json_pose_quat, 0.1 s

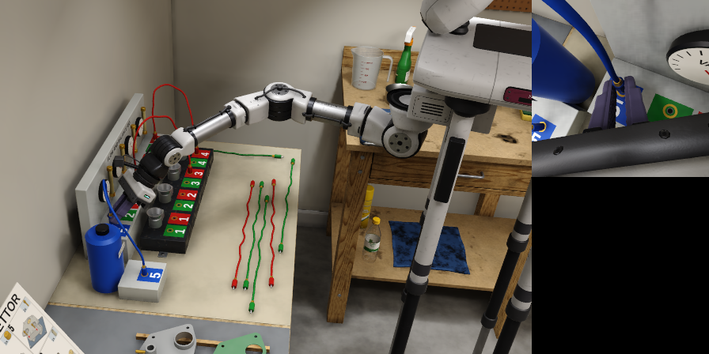R 905 413 124, 45 53 -72, 76 -65 0, 12. Base. Camera 166 1473 1087, 25 -80 -55, -94 -33 5
{"arm": {"position": [0.905, 0.413, 0.124], "rotation": [0.157, -0.843, -0.389, -0.337], "gripper": 0.012}, "base": [0.000, 0.000, 0.000]}

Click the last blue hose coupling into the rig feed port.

{"arm": {"position": [0.905, 0.413, 0.120], "gripper": 0.000}}
